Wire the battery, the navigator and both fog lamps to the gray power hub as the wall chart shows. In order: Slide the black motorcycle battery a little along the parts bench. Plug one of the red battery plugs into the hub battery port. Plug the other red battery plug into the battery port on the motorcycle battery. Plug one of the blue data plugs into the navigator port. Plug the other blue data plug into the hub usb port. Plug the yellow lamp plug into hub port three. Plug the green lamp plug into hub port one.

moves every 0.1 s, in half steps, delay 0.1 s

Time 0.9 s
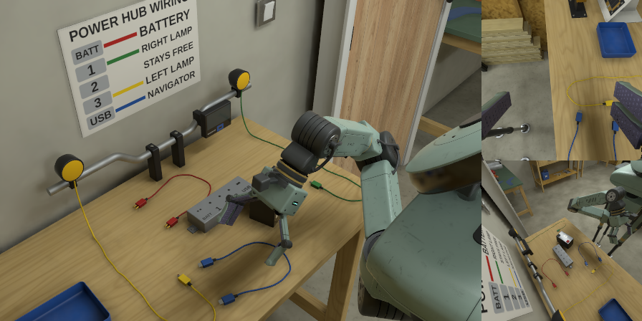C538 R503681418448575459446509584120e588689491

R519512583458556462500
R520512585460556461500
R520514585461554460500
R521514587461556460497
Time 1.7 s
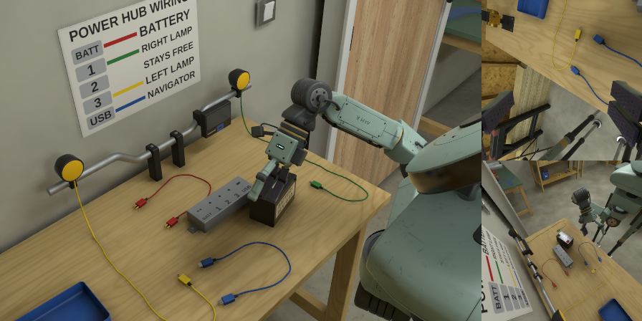C538 R512686456457576452544564563115e614688482

R520512585467556457500
R520512585468554456495
R521514587468556456500
R519514583468556456495
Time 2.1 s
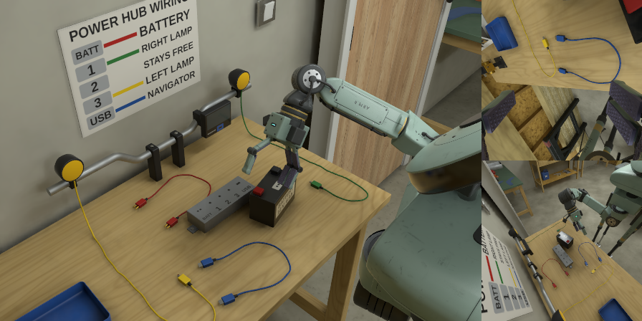C538 R516689475462577449582554519110e617680478

R520514585470556455500
R518514584472556454497
R518520584472556454500
R517532580475554455500
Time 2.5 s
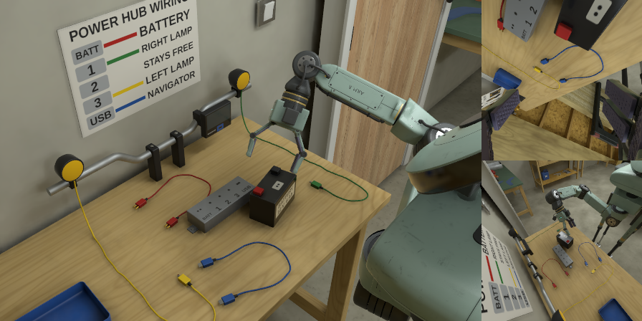C538 R520693493466577446593520470104e612671477

R513550559480542465500
R504564528489522481500
R499562507498508492500
R497544499
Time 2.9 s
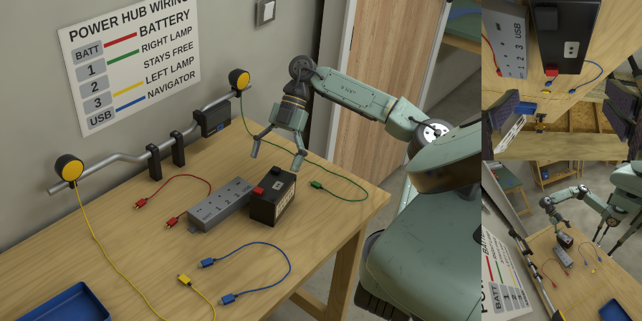C538 R522705502469577445587499450104e610672479

R499524498
hold
hold
R499502498
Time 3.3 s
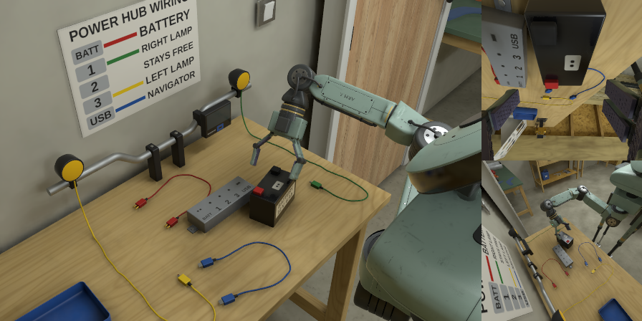C538 R522708502469578445587500450104e611674479

R499514498
R500528496500500500496
R500544496
R499554494500500500493
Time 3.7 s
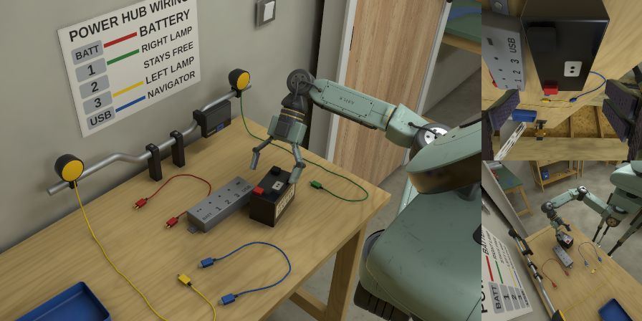C538 R522714501469578445587500450101e612676480

R499552494
R499542494500502500497
R500534496
R499526498
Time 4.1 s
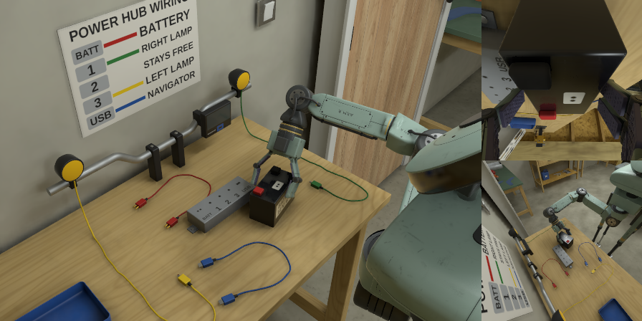C538 R522723500468578445586500450094e614680480

R500514500
hold
hold
R500500500500500500472
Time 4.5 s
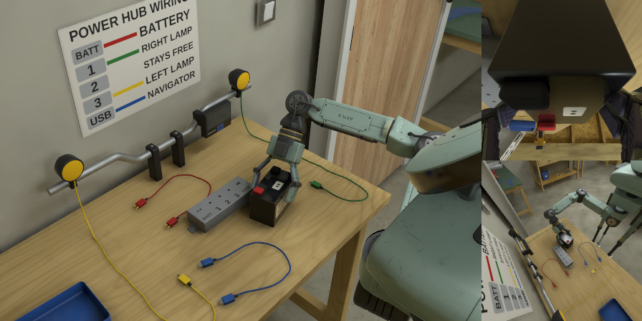C538 R522726499468578446586500450094e614681480

hold
hold
hold
hold
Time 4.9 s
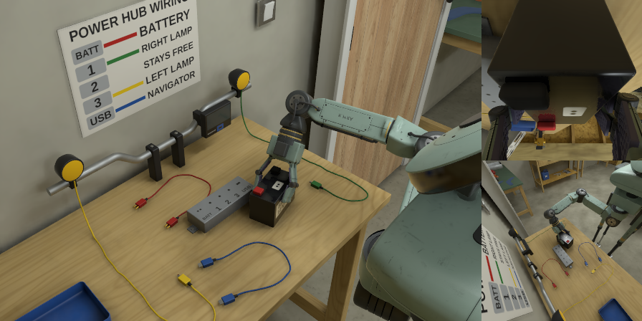C538 R522726499468578446586500449075e614681480

hold
hold
hold
hold
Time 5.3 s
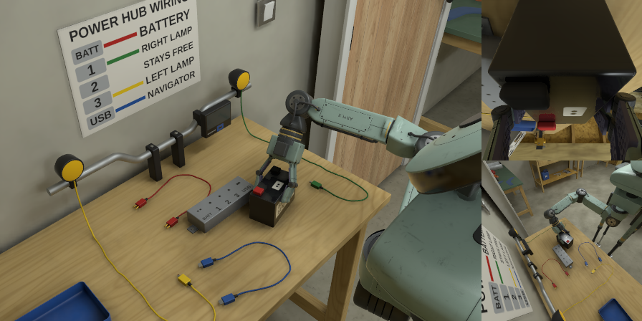C538 R522726499468578446586500450075e614681480

hold
R503500501
R507500501
R513500502
R515500503
R518498504
R515498503
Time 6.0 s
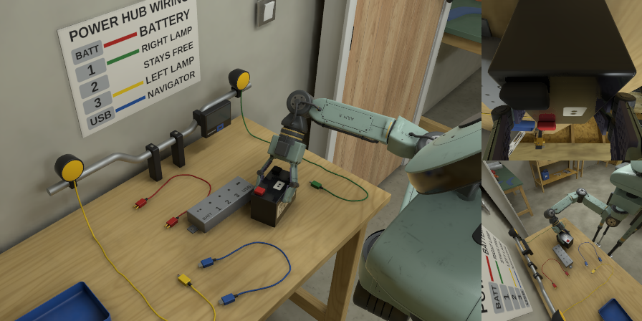C538 R523726500468578445586500450075e616681479

R515498503
R515498503
R516498505
R515498503
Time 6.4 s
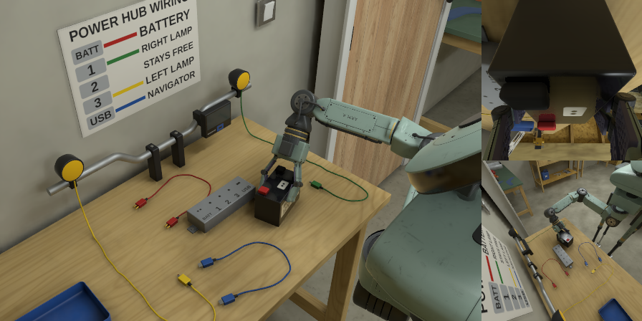C538 R525726500468578446586500450075e617681479

R515498503
R515498503
R516498505
R516498505
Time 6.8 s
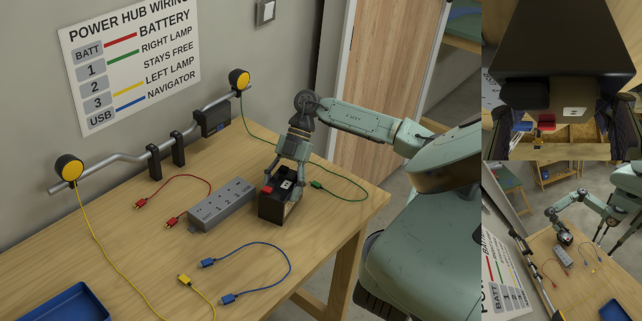C538 R528726501468578445586500450075e619682478

R515496503
R515496503
hold
hold
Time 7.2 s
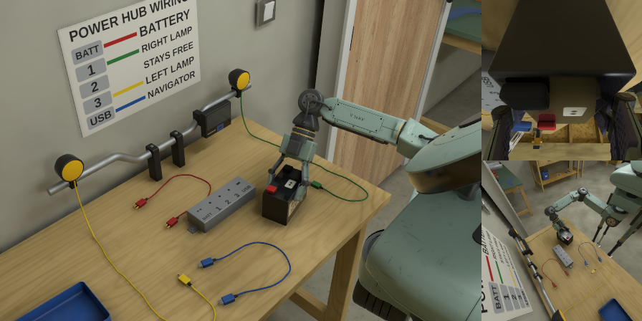C538 R530726501468578445586500450075e620682477

hold
R500500500
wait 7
R500500500500500500523
hold
hold
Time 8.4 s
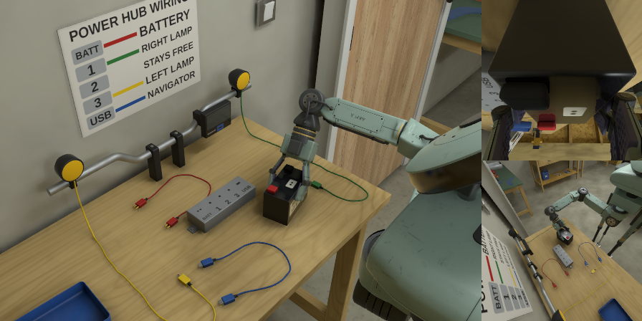C538 R531726501468578445586500450075e620682477

hold
hold
hold
R500498500
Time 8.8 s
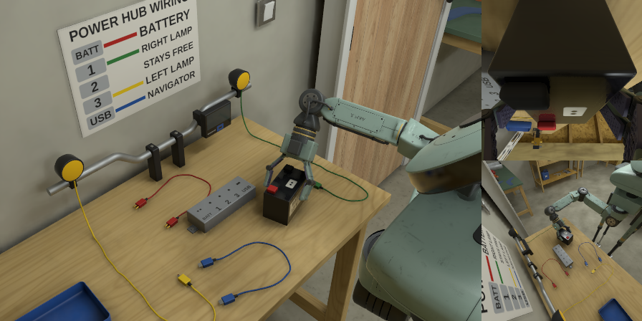C538 R531726501468578445586500450098e620682477

R501484502
R501464502
R497442502
R488430502500498500500
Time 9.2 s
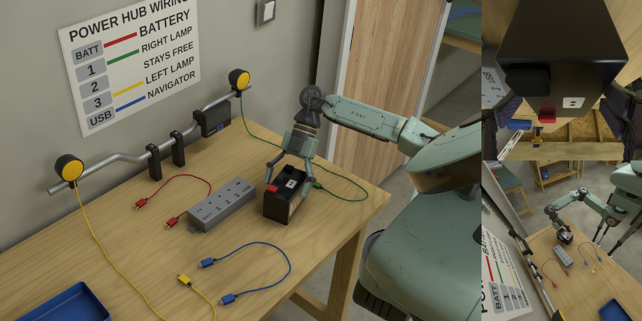C538 R531720501468578445586500449098e619678477

R457444497500496500500
R423470493502496499500
R403496490500496500500
R396506490500494500494
